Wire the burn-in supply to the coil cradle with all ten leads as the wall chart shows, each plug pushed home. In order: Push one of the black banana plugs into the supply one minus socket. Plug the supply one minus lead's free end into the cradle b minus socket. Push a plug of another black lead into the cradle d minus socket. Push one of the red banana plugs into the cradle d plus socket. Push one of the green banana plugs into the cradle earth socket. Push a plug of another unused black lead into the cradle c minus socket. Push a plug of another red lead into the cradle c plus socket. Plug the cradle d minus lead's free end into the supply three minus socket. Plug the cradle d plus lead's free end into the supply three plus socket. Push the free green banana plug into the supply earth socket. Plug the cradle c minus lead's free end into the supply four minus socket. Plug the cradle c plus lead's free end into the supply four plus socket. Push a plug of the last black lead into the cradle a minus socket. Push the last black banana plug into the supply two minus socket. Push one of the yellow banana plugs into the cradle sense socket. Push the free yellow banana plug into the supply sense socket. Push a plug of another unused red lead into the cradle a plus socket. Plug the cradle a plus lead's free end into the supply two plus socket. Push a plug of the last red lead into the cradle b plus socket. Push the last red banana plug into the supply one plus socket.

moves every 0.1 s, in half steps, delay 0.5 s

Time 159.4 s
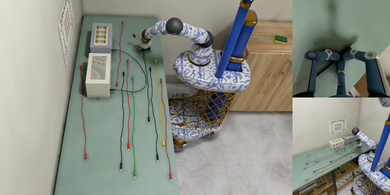C549 R524848670495585552582474551008t500488630i511506630m490506630e561739589

hold
R499496503t500502500i499499500m502498499
R501482502t500503499i497498499m503497498
R501464497t500502499i498499499m503498499
R501452490t500501500i499500501m501499500
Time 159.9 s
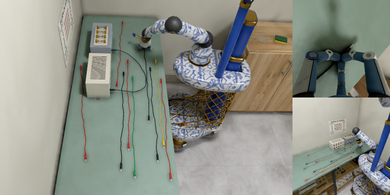C549 R524848672495585552582474551004t500489630i508505629m492505630e560739591

R501444486
R501442486t500501500m502499500
R502462492500500500500t500502500i498499500m503499499
R501486497t500500502i501501503m500500502
Rt500503502i498499503m502499502
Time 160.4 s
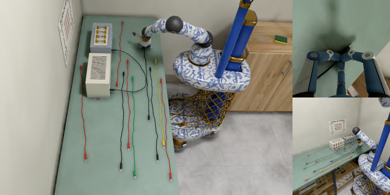C549 R524844672495585552582474551001t500490631i507504629m493504630e562737589

Rt500504501i497499502m503498501
R500502500t500497500i503502500m497502500
R500510500502502499500t500490500i508505499m491505499
R501518502502506499500t500489500i509505499m491505499
Rt500493499i507504500m493504500
